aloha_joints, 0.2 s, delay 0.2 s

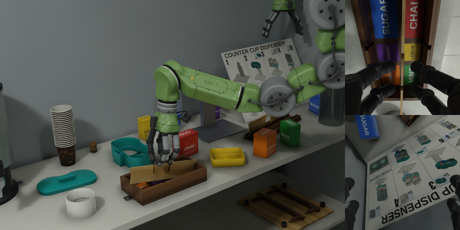R joints 7 46 54 14 62 -151 -7, 653 -266 323, 0 0 -100, 46 89 0, 126, tips 18 -74 147, 18 74 147, -18 74 147, -18 -74 147. L joints 48 -10 58 60 37 -125 -8, 369 552 96, 1 17 -99, -100 4 0, 20, tips 18 18 147, 18 -18 147, -18 -18 147, -18 18 147. Torso joints 700. Base. Camera -715 1246 718, 77 -53 -35, -58 -82 -4
[0.830, -0.174, 1.016, 1.040, 0.650, -2.176, -0.132, 0.16, 0.018, 0.018, 0.147, 0.018, -0.018, 0.147, -0.018, -0.018, 0.147, -0.018, 0.018, 0.147, 0.120, 0.809, 0.939, 0.241, 1.090, -2.630, -0.119, 1.00, 0.018, -0.074, 0.147, 0.018, 0.074, 0.147, -0.018, 0.074, 0.147, -0.018, -0.074, 0.147, 0.700, 0.000, 0.000, 0.000]

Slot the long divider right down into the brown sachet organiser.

[0.825, -0.169, 0.963, 1.044, 0.599, -2.098, -0.170, 0.15, 0.018, 0.017, 0.147, 0.018, -0.017, 0.147, -0.018, -0.017, 0.147, -0.018, 0.017, 0.147, 0.120, 0.808, 0.939, 0.241, 1.090, -2.630, -0.119, 1.00, 0.018, -0.074, 0.147, 0.018, 0.074, 0.147, -0.018, 0.074, 0.147, -0.018, -0.074, 0.147, 0.700, 0.000, 0.000, 0.000]
